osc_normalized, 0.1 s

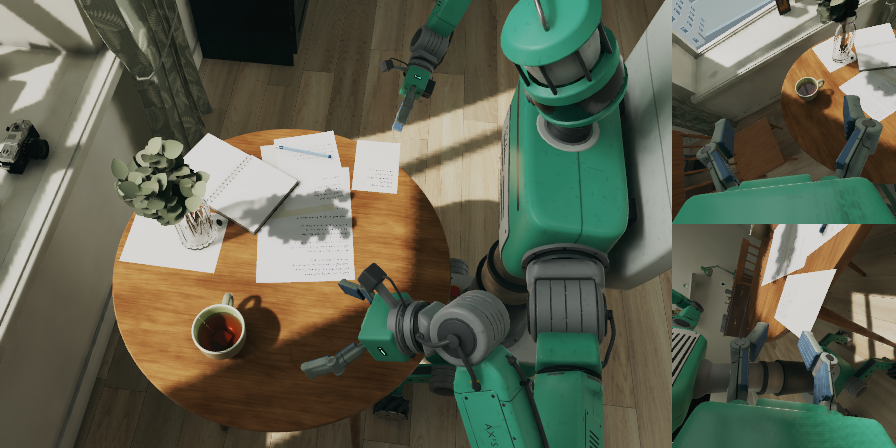R 313 -267 50, 20 92 -32, 14 -35 -93, 40. L 379 400 388, 81 -10 -57, -21 -97 -12, 116. Base. Camera 316 710 1184, 8 -51 -86, -99 -16 0

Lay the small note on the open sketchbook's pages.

[-0.009, -0.046, -0.066, 0.008, 0.105, -0.061, 0.32, 0.000, 0.000, 0.000, 0.000, 0.000, 0.000, -1.00, 0.000, 0.000, 0.000]
